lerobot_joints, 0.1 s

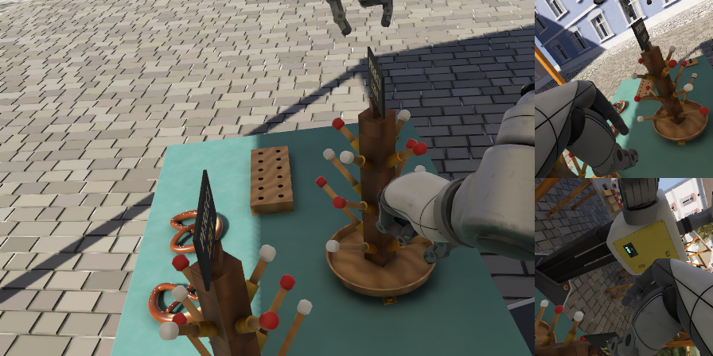R joints 99 73 -94 97 -24 90 43, 479 -175 470, 3 44 -90, -97 24 8, 31, tips 13 18 134, 16 83 136, 6 47 80, -11 43 71. L joints 64 76 -58 111 129 -49 -37, 578 206 322, -8 -29 -96, -27 93 -26, 12, tips 15 -31 134, 16 -71 136, 7 -47 80, -11 -44 71. Torso joints 725. Base. Camera 835 669 772, -15 -83 -54, -96 26 -13
{"right_j1.pos": 99.4, "right_j2.pos": 72.7, "right_j3.pos": -93.8, "right_j4.pos": 96.6, "right_j5.pos": -23.8, "right_j6.pos": 90.4, "right_j7.pos": 43.2, "right_grip.pos": 30, "right_thumb_x.pos": 13.2, "right_thumb_y.pos": 18.0, "right_thumb_z.pos": 134.1, "right_index_x.pos": 16.5, "right_index_y.pos": 83.5, "right_index_z.pos": 135.6, "right_middle_x.pos": 6.4, "right_middle_y.pos": 47.0, "right_middle_z.pos": 80.0, "right_ring_x.pos": -10.8, "right_ring_y.pos": 43.4, "right_ring_z.pos": 71.1, "left_j1.pos": 64.3, "left_j2.pos": 76.4, "left_j3.pos": -57.9, "left_j4.pos": 111.0, "left_j5.pos": 128.7, "left_j6.pos": -49.4, "left_j7.pos": -37.0, "left_grip.pos": 11, "left_thumb_x.pos": 15.3, "left_thumb_y.pos": -30.8, "left_thumb_z.pos": 134.2, "left_index_x.pos": 16.3, "left_index_y.pos": -70.7, "left_index_z.pos": 135.8, "left_middle_x.pos": 7.2, "left_middle_y.pos": -46.9, "left_middle_z.pos": 79.7, "left_ring_x.pos": -10.9, "left_ring_y.pos": -43.8, "left_ring_z.pos": 70.9, "t1.pos": 725.3, "forward.pos": 0.0, "left.pos": 0.0, "turn_left.pos": 0.0}

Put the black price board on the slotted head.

{"right_j1.pos": 98.5, "right_j2.pos": 78.2, "right_j3.pos": -94.6, "right_j4.pos": 97.1, "right_j5.pos": -25.1, "right_j6.pos": 94.8, "right_j7.pos": 40.2, "right_grip.pos": 30, "right_thumb_x.pos": 13.7, "right_thumb_y.pos": 17.4, "right_thumb_z.pos": 134.2, "right_index_x.pos": 16.5, "right_index_y.pos": 83.7, "right_index_z.pos": 135.6, "right_middle_x.pos": 6.2, "right_middle_y.pos": 47.2, "right_middle_z.pos": 79.3, "right_ring_x.pos": -10.8, "right_ring_y.pos": 43.6, "right_ring_z.pos": 70.8, "left_j1.pos": 64.4, "left_j2.pos": 76.4, "left_j3.pos": -57.9, "left_j4.pos": 111.0, "left_j5.pos": 128.7, "left_j6.pos": -49.6, "left_j7.pos": -36.9, "left_grip.pos": 12, "left_thumb_x.pos": 15.1, "left_thumb_y.pos": -31.1, "left_thumb_z.pos": 134.2, "left_index_x.pos": 16.2, "left_index_y.pos": -70.4, "left_index_z.pos": 135.8, "left_middle_x.pos": 7.1, "left_middle_y.pos": -47.0, "left_middle_z.pos": 79.9, "left_ring_x.pos": -10.9, "left_ring_y.pos": -43.6, "left_ring_z.pos": 70.7, "t1.pos": 724.0, "forward.pos": 0.1, "left.pos": 0.1, "turn_left.pos": 0.0}
